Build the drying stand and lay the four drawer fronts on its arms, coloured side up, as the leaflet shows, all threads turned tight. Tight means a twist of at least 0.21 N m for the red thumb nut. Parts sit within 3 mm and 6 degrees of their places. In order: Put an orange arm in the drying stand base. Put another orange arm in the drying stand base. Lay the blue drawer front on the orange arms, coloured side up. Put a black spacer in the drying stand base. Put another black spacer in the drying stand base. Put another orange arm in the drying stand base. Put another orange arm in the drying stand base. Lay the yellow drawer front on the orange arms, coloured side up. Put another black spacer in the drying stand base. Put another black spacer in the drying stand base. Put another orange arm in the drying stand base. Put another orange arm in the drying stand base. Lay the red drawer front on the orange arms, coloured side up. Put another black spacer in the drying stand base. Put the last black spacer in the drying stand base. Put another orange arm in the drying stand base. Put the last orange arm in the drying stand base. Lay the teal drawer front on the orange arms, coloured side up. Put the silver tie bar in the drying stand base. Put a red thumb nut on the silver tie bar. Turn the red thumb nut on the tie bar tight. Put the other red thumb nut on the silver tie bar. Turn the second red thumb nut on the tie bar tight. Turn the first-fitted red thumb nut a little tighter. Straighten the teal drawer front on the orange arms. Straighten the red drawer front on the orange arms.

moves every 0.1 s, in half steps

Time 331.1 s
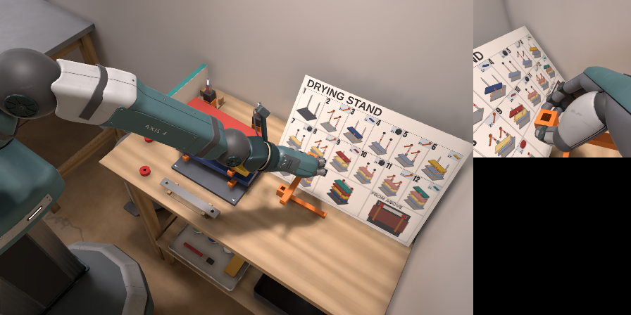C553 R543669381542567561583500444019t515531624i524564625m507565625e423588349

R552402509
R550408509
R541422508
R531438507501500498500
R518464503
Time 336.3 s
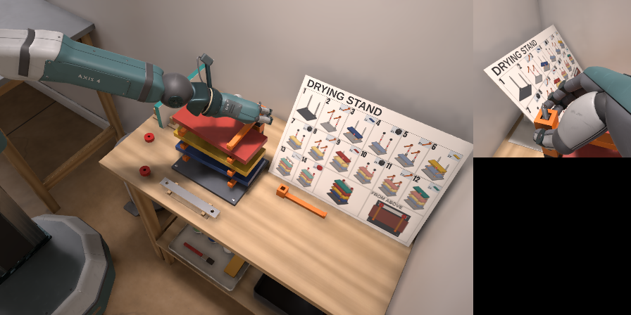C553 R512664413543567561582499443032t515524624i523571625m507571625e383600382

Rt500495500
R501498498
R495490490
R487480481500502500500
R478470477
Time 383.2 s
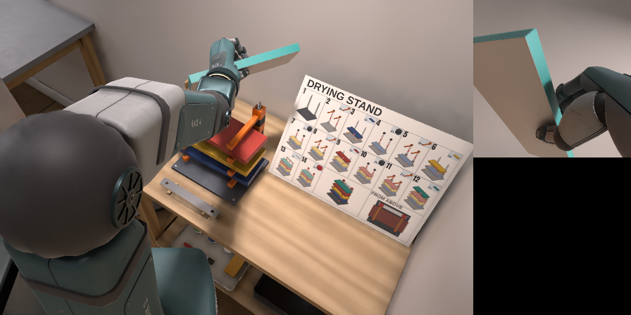C553 R502625407548562562478440577013t513531624i524558625m506559626e469554284

R519498492t502521493i498492497
hold
hold
hold
hold
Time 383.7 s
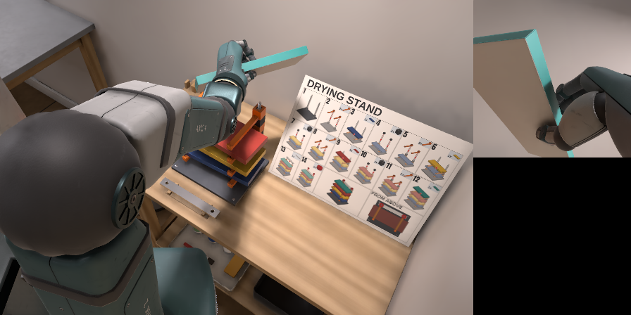C553 R505625407549561562480438576013t513531624i523558625m506559626e469554284

B500500497
B500500488
B500500474
B500500459
R502498499 B500500447
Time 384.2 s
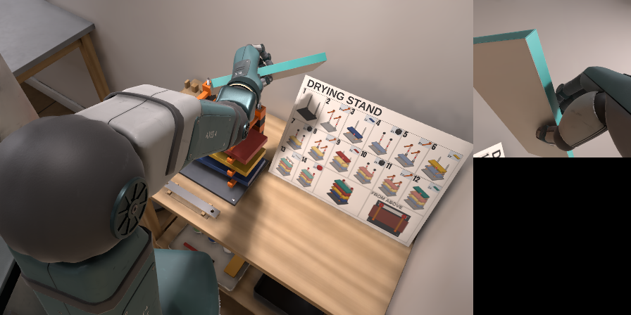C553 R516625402554561558486438578013t513531624i523558625m506559626e470554283

B500500437
R501498499 B500500429
Rt503521493 B500500424
R500498497 B500500422
B500500422
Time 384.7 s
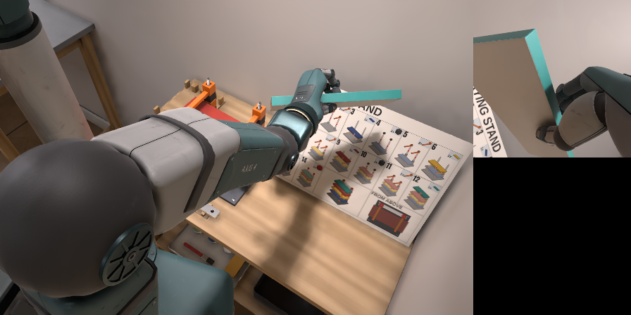C553 R548625380568561542507438578013t514531624i523558625m506559626e472554278

B500500425
B500500431
B500500439
B500500450
B500500462
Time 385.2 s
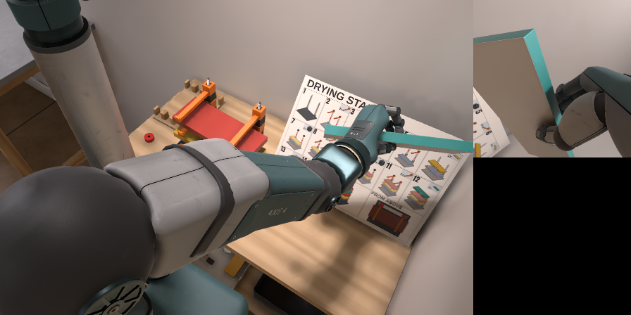C553 R569625356575561526524438575013t514531624i523558625m506559626e473554273

B500500476
R497498501
B497500498
R497498501 B491500501
Rt504521493i499493498 B483500501
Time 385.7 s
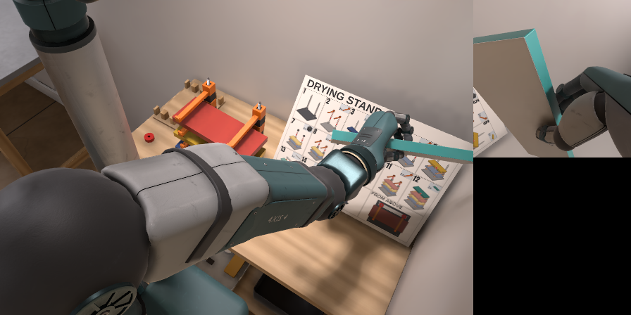C553 R570625353576561524526438574013t514531624i523558625m506559626e472554273

R497498501 B476500501
B470500500
B464500500
B457500500
Rt502519493i499492497 B452500500
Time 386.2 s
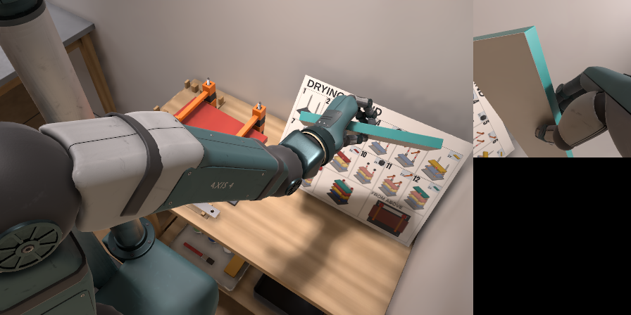C553 R555625364576561524526438574013t515531624i524559626m506559626e458554282

B446500500
B442500500
R498498499t502520493 B438500500
Rt502521493m499488493 B434500500
B430500500
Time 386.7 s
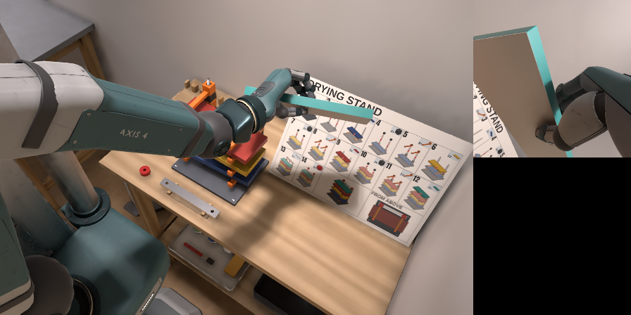C553 R528625382576561524526438574013t515531624i524559625m506559625e433554299

B428500501
Ri498491497m499487494 B425500501
Rt502522492m499487493 B425500500
B424500500
B424500500
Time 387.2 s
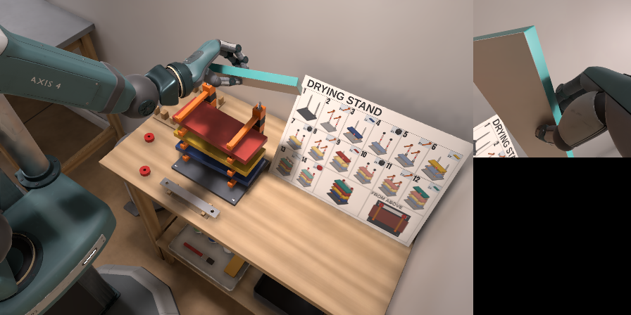C553 R496625403576561524526438574013t515531624i524559625m507559625e401554321

B424500500
B425500500
B427500500
B430500500
B432500500
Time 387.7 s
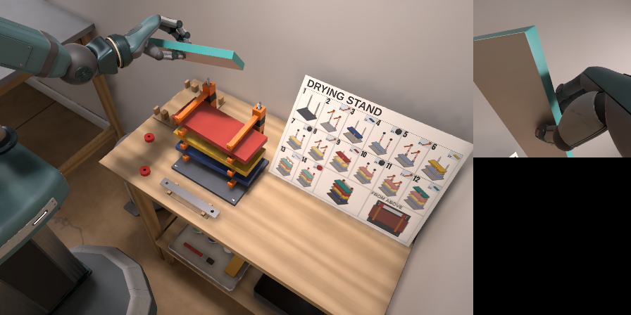C553 R467625423576561524526438574013t515531624i524559625m507559625e369554342

B436500501
B440500501
B445500500
B450500500
B456500500
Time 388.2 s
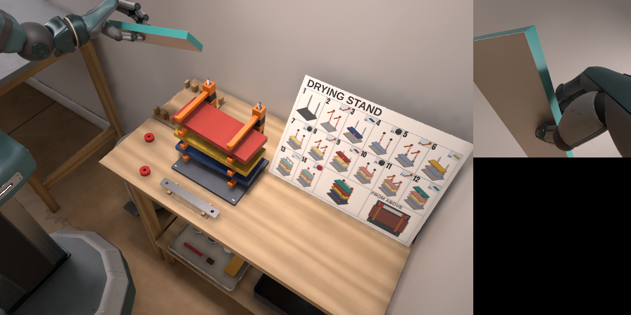C553 R442625440576561524526438574013t515531624i524559625m507559625e344554359

B462500500
B468500500
B475500500
B482500500
B489500500
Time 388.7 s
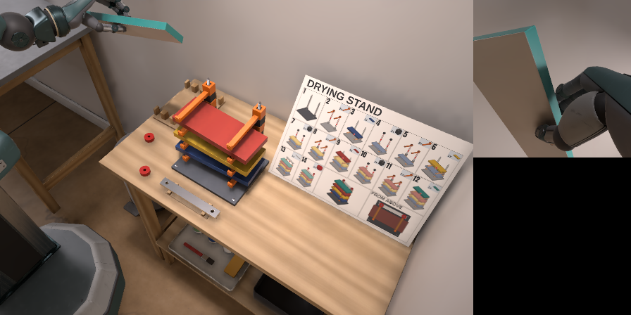C553 R429625449576561524526438574013t515531624i524559625m507559625e331554368

hold
hold
hold
hold
hold
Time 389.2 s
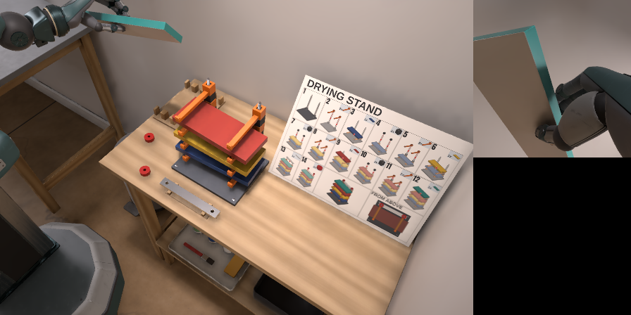C553 R428625449576561524526438574013t515531624i524559625m507559625e330554368

hold
hold
R519510481509506497500
R542524461521514494500
R562536442530518491500
R573540435535520488500
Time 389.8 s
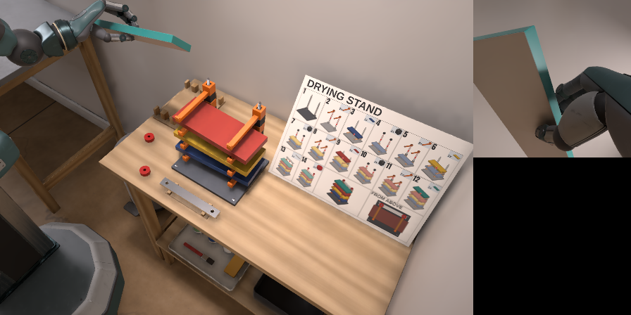C553 R436629443580555525529429564013t515531624i524559625m507559625e337556372

R575544429536520486500
R577544428536518484500
R580544427535518482500
R580544427533516481500
R578544426533514481500
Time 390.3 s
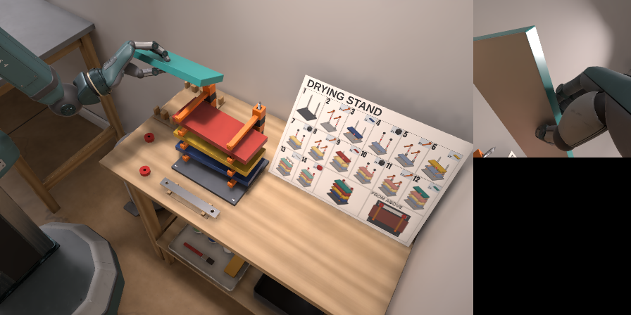C553 R456640425590535526526409534012t515531624i524559625m507559625e364568381

R576544427532512479500
R576544427531510476500
R577544430529508476500
R568544438526506479500
R556542451520504483500
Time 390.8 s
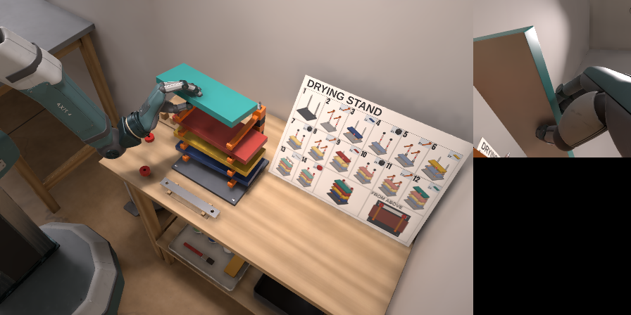C553 R474649410596513525511401509012t514531624i524559625m507559625e389592380

R538538472512502489500
R524536491506500494500
R511522499
hold
hold
